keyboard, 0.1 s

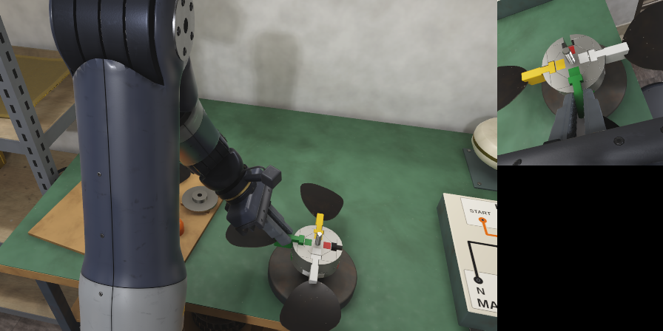R 76 580 493, 64 76 -13, -20 0 -98, 12. Base. Camera 692, 1 65 76, 100 -2 0

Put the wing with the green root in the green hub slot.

> f2 x12
